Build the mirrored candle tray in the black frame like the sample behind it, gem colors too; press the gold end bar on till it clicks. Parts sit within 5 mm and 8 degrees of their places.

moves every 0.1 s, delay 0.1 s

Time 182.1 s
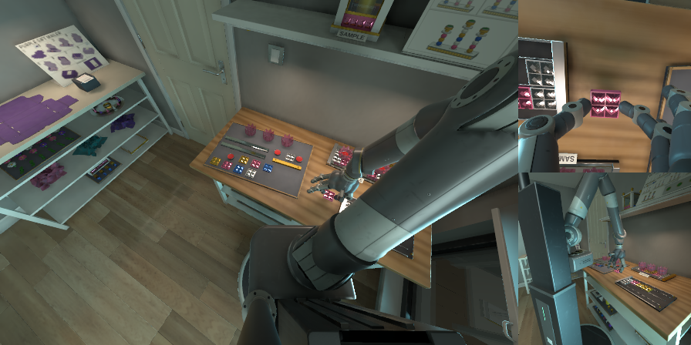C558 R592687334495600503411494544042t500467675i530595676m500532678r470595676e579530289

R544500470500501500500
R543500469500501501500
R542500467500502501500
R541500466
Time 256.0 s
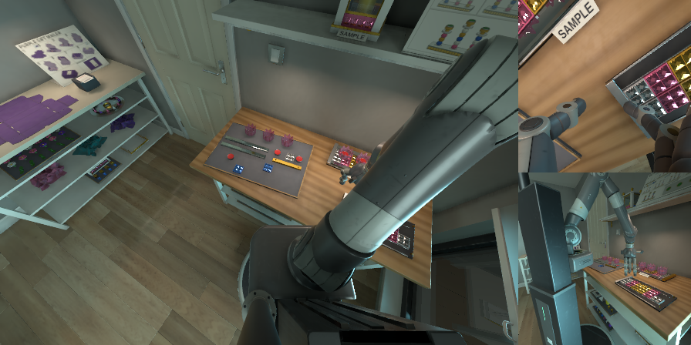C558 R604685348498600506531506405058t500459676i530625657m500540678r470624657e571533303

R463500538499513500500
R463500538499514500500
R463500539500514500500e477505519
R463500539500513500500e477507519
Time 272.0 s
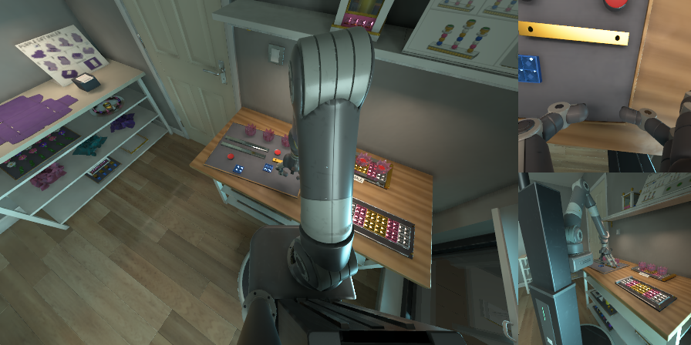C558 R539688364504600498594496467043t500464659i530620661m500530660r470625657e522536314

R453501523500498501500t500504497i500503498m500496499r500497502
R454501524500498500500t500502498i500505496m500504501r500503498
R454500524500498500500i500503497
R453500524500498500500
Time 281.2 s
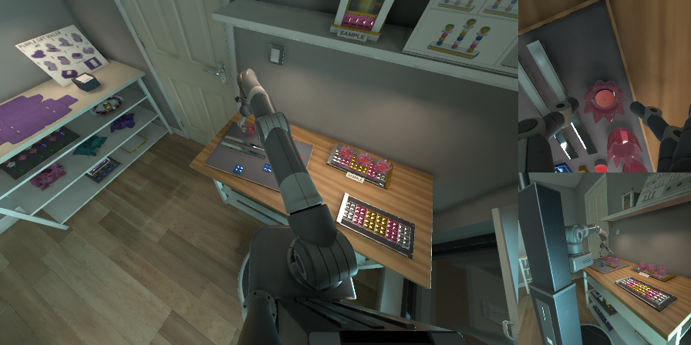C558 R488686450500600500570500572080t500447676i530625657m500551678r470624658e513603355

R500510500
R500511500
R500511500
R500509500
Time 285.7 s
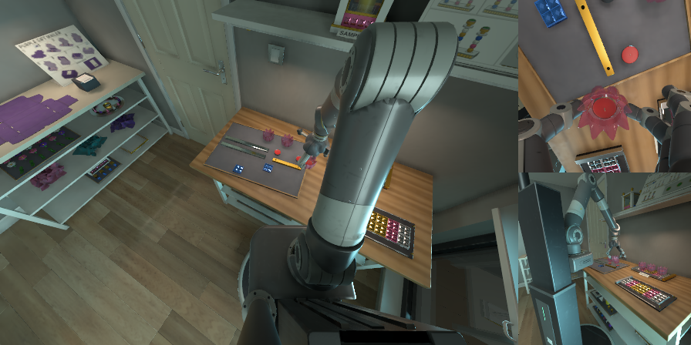C558 R567672370499600500574500567058t500457670i530595676m500539670r470600675e547530307

R537500463499501500500
R537500462499502500500
R536499463
R536499463500501499500
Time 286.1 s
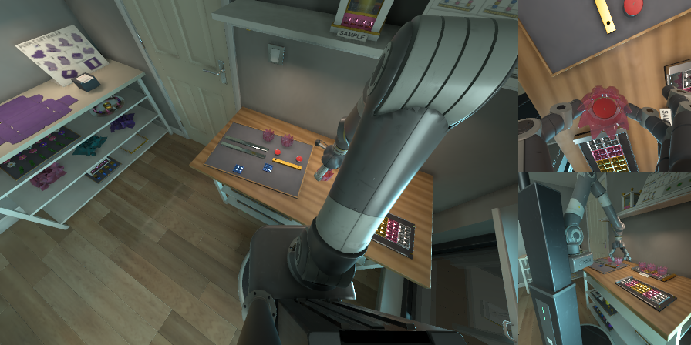C558 R583672354499600500575500566058t500457670i530595676m500539670r470600675e553527299

R537500463
R536500463
R536501463499501500500
R536504463
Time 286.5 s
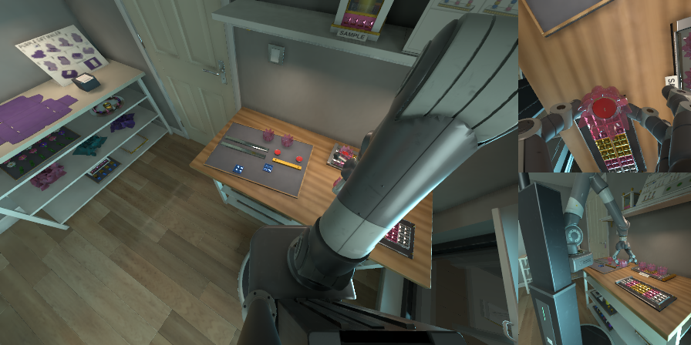C558 R600673337499600501576500565058t500457670i530595676m500539670r470600675e558525294

R536509464499501499500
R534514466
R527520472500501500500
R520524480500501500500
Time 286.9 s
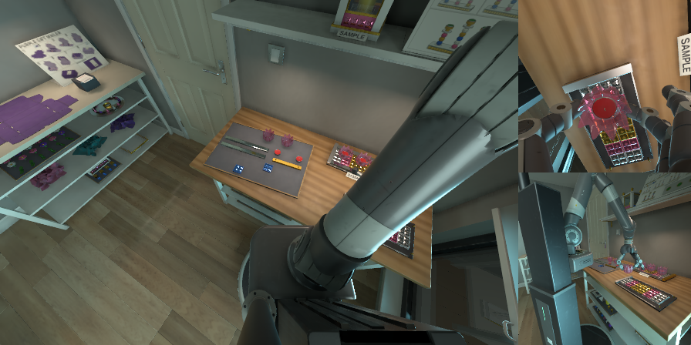C558 R615679322499600500577500564058t500457670i530595676m500539670r470600675e568528295

R511523489
R504518496
R500510499500501499500
hold
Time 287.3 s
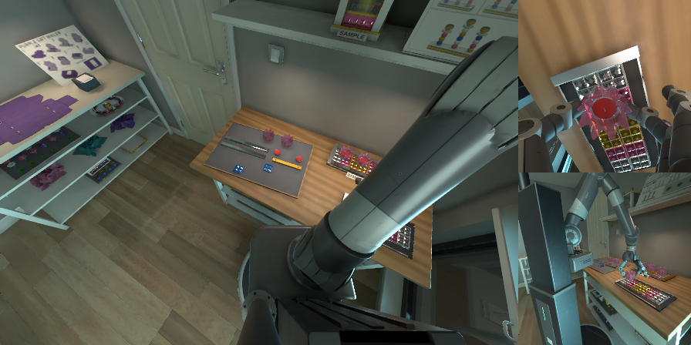C558 R618688319500600500577500563058t500457670i530595676m500539670r470600675e575532299

hold
hold
R500503501500499500500
R500507501500498500500
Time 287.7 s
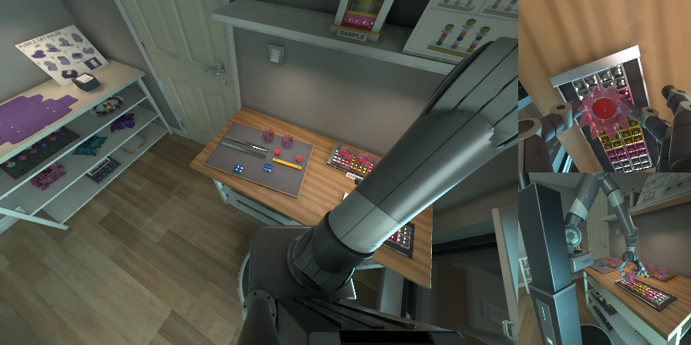C558 R618688320500600500577500564058t500457670i530595676m500539670r470600675e575532299

R500507500
R500505500
R499502500
hold
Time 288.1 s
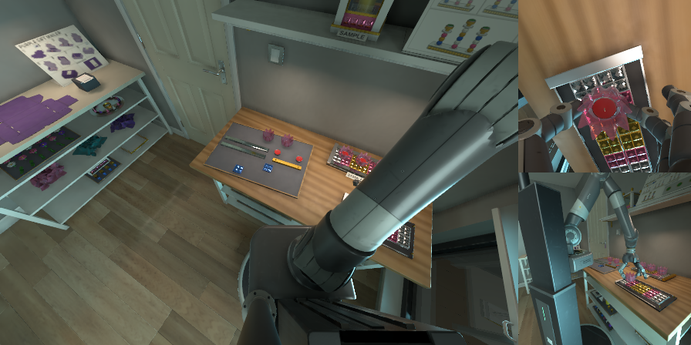C558 R618690320500600500576500565058t500457670i530595676m500539670r470600675e577533300

hold
Rt500505499m500491497r500499500
R500500500t500502499m500497499
R500499500t500499501m500500501r500501500
R500498500t500498503m500502504r500501500
R500496500t500497506m500503506
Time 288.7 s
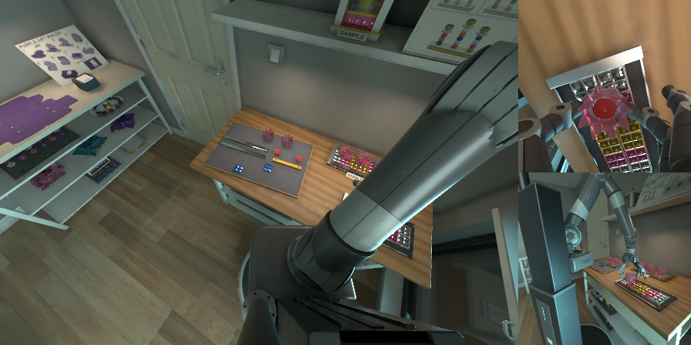C558 R617690320500600500576500565061t500456670i530595676m500541670r470600675e576533300

R500494500t500496506m500504507
R500489500t500493504i500514493m500507505r500512493
R500483500i500517491r500514491
R499479500i500517490m500504500r500512492
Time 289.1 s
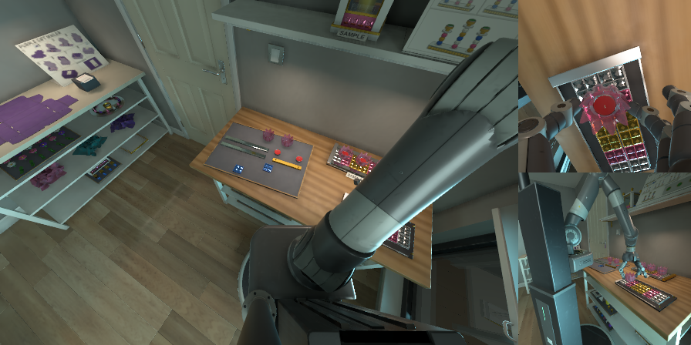C558 R617686320500600500576500565074t500450676i530602673m500547678r470606671e573531297

R497478502i500516489m500502500r500513490
R489483508500499500500i500513490r500514488
R480488514500497500500i500509493r500512490
R469492522500497500500r500508493
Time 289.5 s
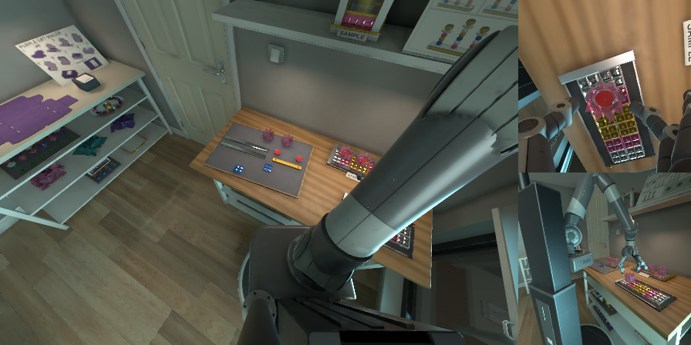C558 R614678322500600501576500565079t500448676i530621660m500550678r470618663e565527293

R461495527500496500500i500502498r500503497
R457497530500496500500r500505496
R456499531500496500500i500501499
R456499531500495500500
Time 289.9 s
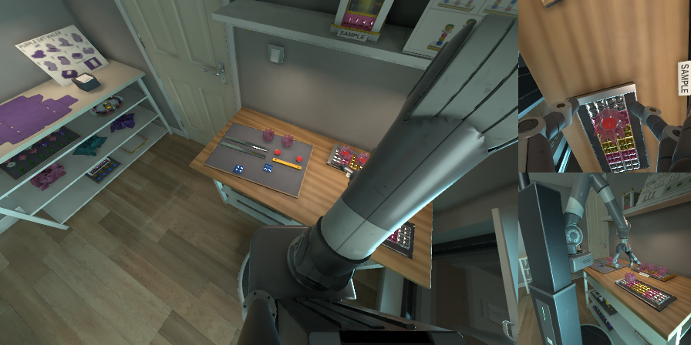C558 R596676334501600500572499570079t500448676i530624658m500550678r470621660e556525294

R456499531501495500500
R456500531501496500500
R456500531501496500500
R456500531501496500500
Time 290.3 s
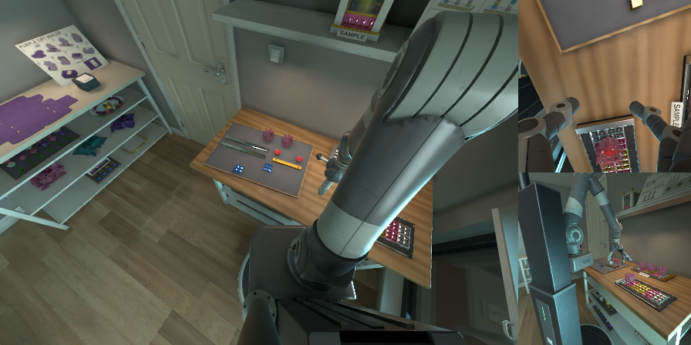C558 R577676348502600501567498575079t500448676i530625657m500550678r470623658e549526297

R456500530500496501500
R455500530500495501500
R456500531501495500500
R456500531501496500500
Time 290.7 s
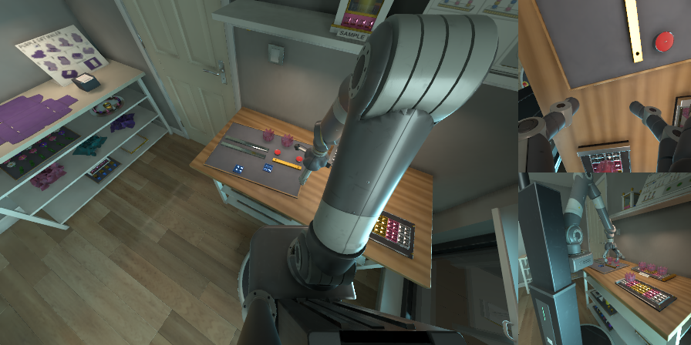C558 R557676361502600501561498579079t500448676i530625657m500550678r470623658e542528303

R455500531501496500500
R456500531501495500500
R456500531501495501500
R456500531501496501500
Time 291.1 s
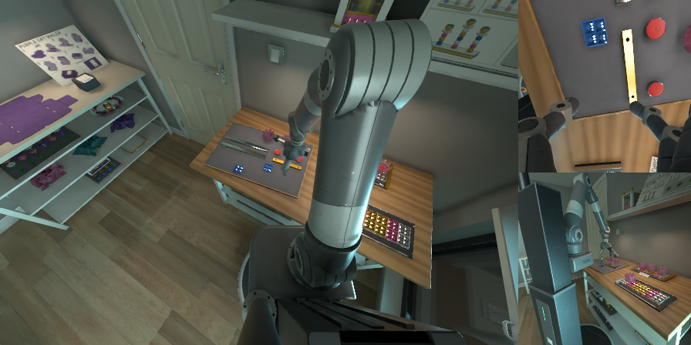C558 R537676375502600502556497583079t500448676i530625657m500550678r470623658e534532311

R456500531501496500500e485511518
R455500531501496500500
R456500531501496500500
R456500530501495500500
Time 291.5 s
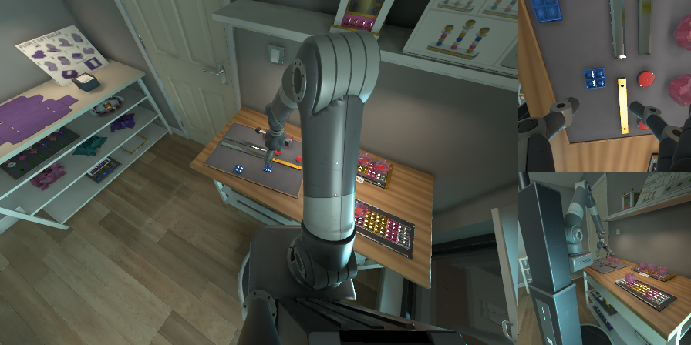C558 R516676389502600502551497586079t500448676i530625657m500550678r470623658e526539319

R456500531501495500500
R457502531501496500500
R457506531501496501500
R457511530501495501500
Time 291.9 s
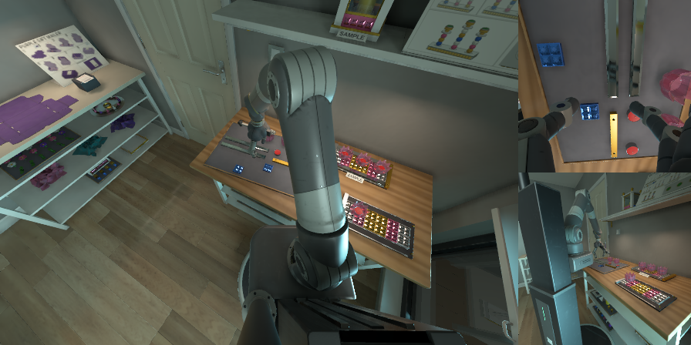C558 R497677403503600503544496589079t500448676i530625657m500550678r470623658e517548328

R459515528501495500500
R467521523502496500500
R476526517502497500500
R487524510501498501500
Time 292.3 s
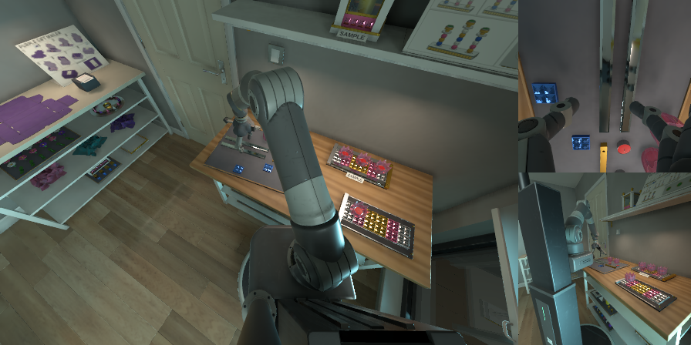C558 R480685414503600504538495592079t500448676i530625657m500550678r470623658e509562336

R495519504501498501500
R500510501
hold
hold
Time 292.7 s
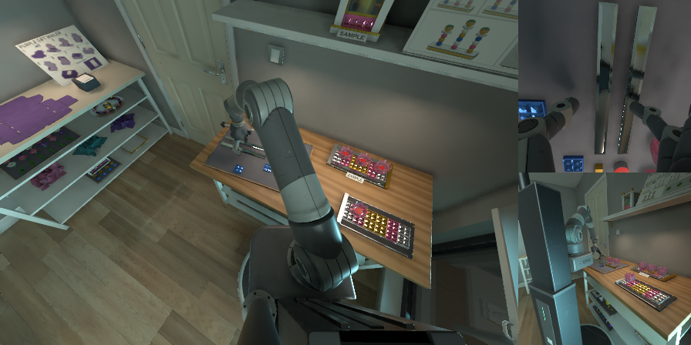C558 R477692416502600504536495593079t500448676i530625657m500550678r470623658e507566338

hold
hold
R500498500t500508493m500492493r500501499
R500496500t500512487m500488487
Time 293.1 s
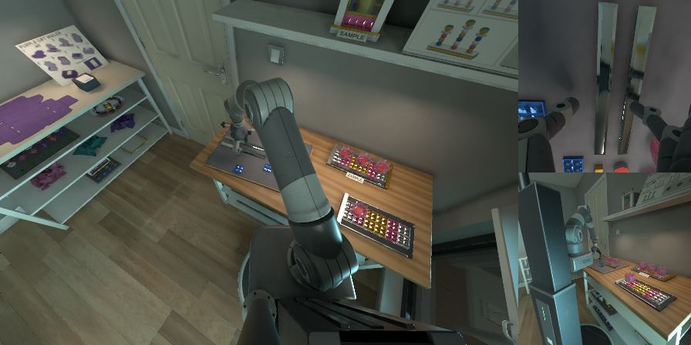C558 R478691416502600505536495593074t500450675i530625657m500548677r470623658e508565338

R500495500t500512485m500487483
R500494500t500512487m500489489r500502498
R501495500m500489494
R501497500t500505496m500491499
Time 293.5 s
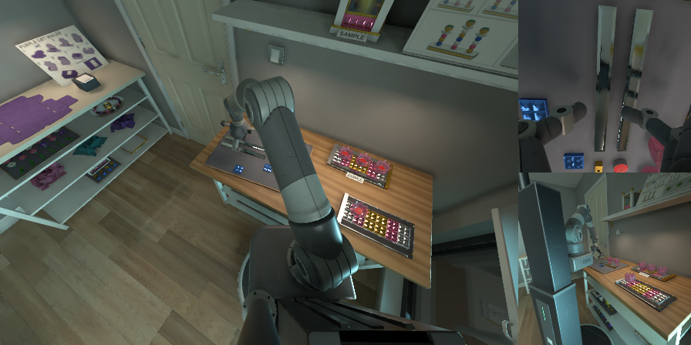C558 R478689416502600505536495593042t500466659i530625657m500531661r470622659e508564338

R501501500t500503498m500494499
R500504500t500503501m500497500
R500506500t500497504
R500506500t500500501i500498502m500496499r500502498
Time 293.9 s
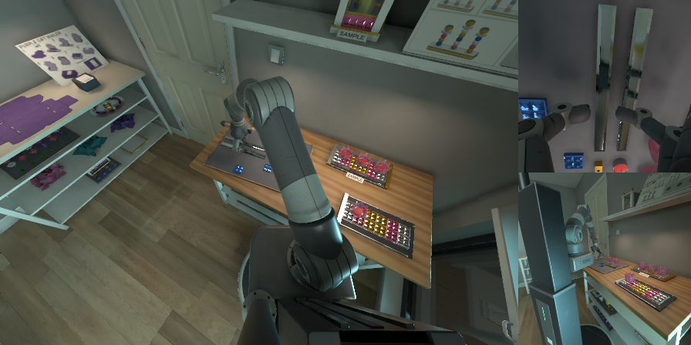C558 R478690416502600505536495593033t500469658i530625657m500525660r470622659e508565338

R500505500t500504500i500499500m500499500r500503497
R500504500t500504498i500499501m500497499r500502498
R500504500t500504499i500501499m500502500r500504496
R500503500500501500500t500502500i500504496
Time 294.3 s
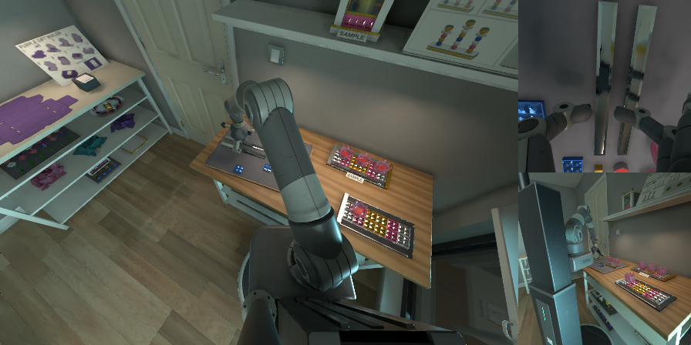C558 R478693416502600505536495593028t500471657i530622659m500523660r470621660e507566339

Ri500503497
Rr500503497
Ri500503497
hold
R501502500r500503497
R501509500
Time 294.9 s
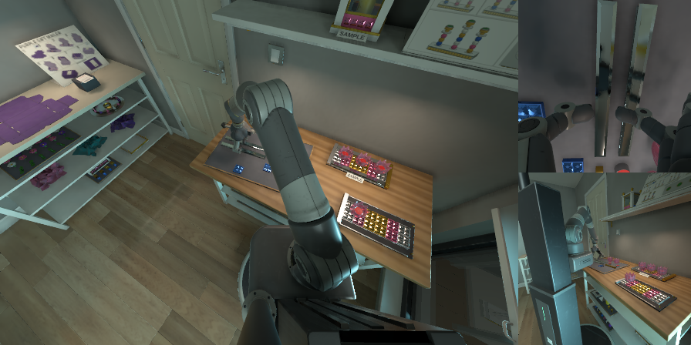C558 R478693416502600505537495593030t500472658i530622659m500525660r470620661e507566339

R501517499
R500518500r500503497
R500515500501499500500
R500508499r500503497
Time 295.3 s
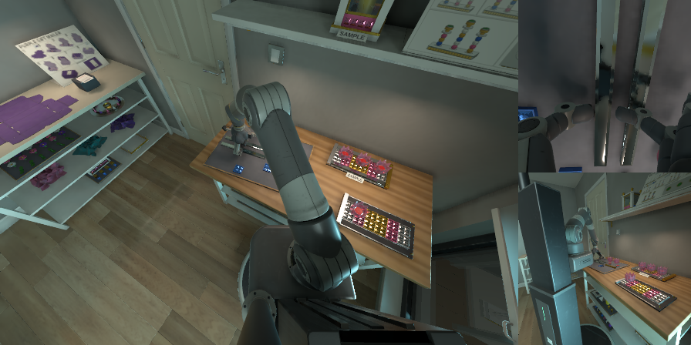C558 R478700416502600505537495593030t500472658i530622659m500525660r470619662e506570341

R500502499r500503497
Rr500503497
hold
Rt500504500i500503498m500496500r500508493
Rt500505500m500495500r500509492
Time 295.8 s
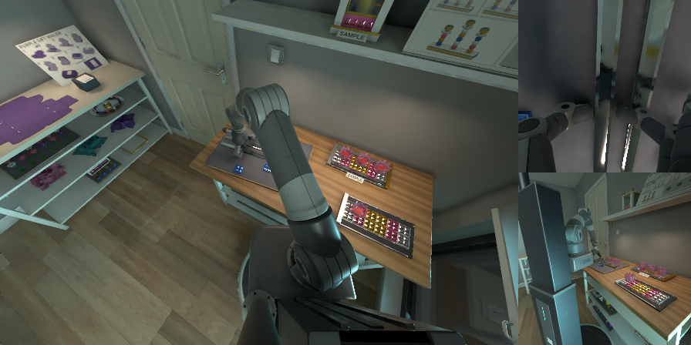C558 R478701416502600505536494593029t500472658i530622659m500525660r470616665e506570341

hold
Rt500504500m500495500
Rt500498500m500495500
Rm500499500
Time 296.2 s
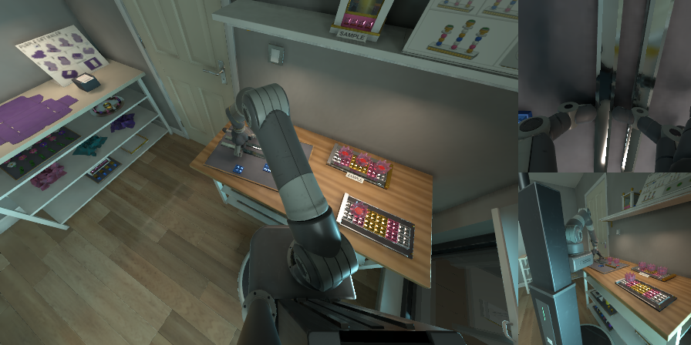C558 R478701416502600505536494593020t500476658i530625657m500519660r470620661e506570341

Rt500501498i500498501m500497498r500504496
Rt500503498i500494505m500496498r500501499
R500500500t500504498m500496498r500500499
R500499500t500503499i500496504r500499500
R500497500t500504499i500495504m500495498
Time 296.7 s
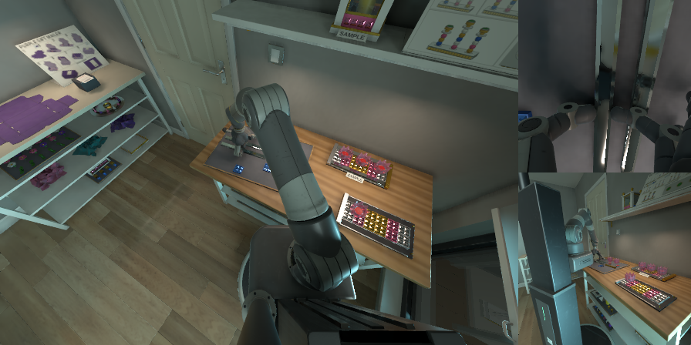C558 R478701416502600505536494593019t500476657i530619661m500518659r470615665e506570341

R500494500i500492506m500494498r500501499
R500490500t500505498i500492506m500493497r500502499
R501481500i500492505m500492496r500502499
R504472498500501500500t500506498i500493504m500491496r500501499
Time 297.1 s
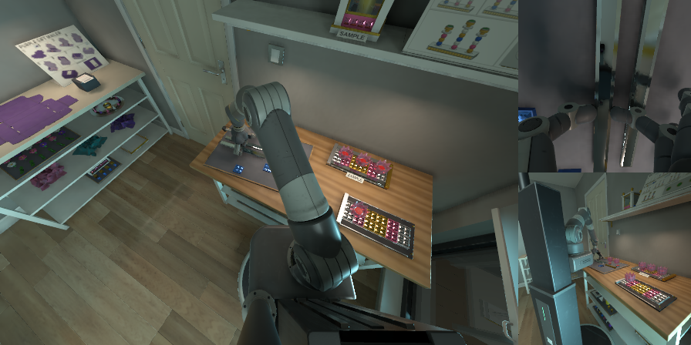C558 R478696416502600506536494593018t500477658i530610668m500518660r470614666e507567339

R512464494t500507497i500494504m500490495r500498501
R522461490i500493504m500489495r500498501
R532465485501501499500t500508496i500493504m500488494r500499500
R539471481
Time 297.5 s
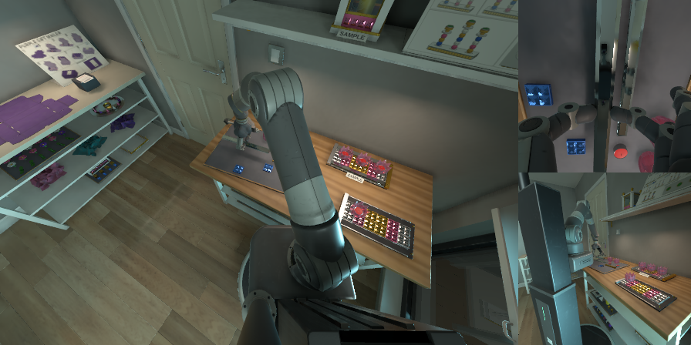C558 R487680412502600507538493592018t500477658i530602673m500518660r470606671e513554331

R543479477i500494503r500503498
R546485476500501500500
R547490475
R546494473500501499500i500498501r500503498
